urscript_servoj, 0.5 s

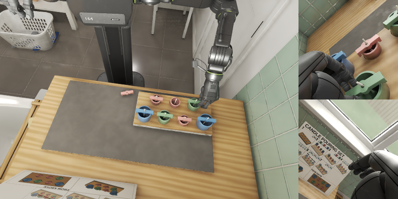R joints 162 5 -126 72 123 -81 62, 492 -25 508, 10 -6 -99, 97 -23 11, 81, tips 13 -10 103, 18 89 104, 3 90 105, -11 90 102, -24 88 86. L joints 113 88 -122 107 79 -45 18, 486 424 83, 0 -4 -100, -100 9 0, 13, tips 12 -25 105, 20 -50 105, 5 -52 105, -9 -36 48, -18 -34 44. Torso joints 706. Base. Camera 822 157 713, -48 7 -87, 3 100 6
servoj([2.8201, 0.0869, -2.1925, 1.2510, 2.1452, -1.4137, 1.0751]) # right
rq_move(0) # right
set_thumb([0.013, -0.010, 0.103]) # right
set_index([0.018, 0.089, 0.104]) # right
set_middle([0.003, 0.090, 0.105]) # right
set_ring([-0.011, 0.090, 0.102]) # right
set_little([-0.024, 0.088, 0.086]) # right
servoj([1.9807, 1.5414, -2.1321, 1.8702, 1.3806, -0.7865, 0.3202]) # left
rq_move(215) # left
set_thumb([0.012, -0.025, 0.105]) # left
set_index([0.020, -0.050, 0.105]) # left
set_middle([0.005, -0.052, 0.105]) # left
set_ring([-0.009, -0.036, 0.048]) # left
set_little([-0.018, -0.034, 0.044]) # left
set_torso([0.706])
set_base([0.000, 0.000, 0.0000])

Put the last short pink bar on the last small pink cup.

servoj([2.0424, 1.5525, -2.0431, 1.8814, 1.4411, -0.9295, 0.2907]) # left
rq_move(184) # left
set_thumb([0.013, -0.021, 0.104]) # left
set_index([0.020, -0.056, 0.105]) # left
set_middle([0.005, -0.057, 0.105]) # left
set_ring([-0.009, -0.034, 0.054]) # left
set_little([-0.017, -0.032, 0.047]) # left
set_base([0.000, 0.000, 0.0003])
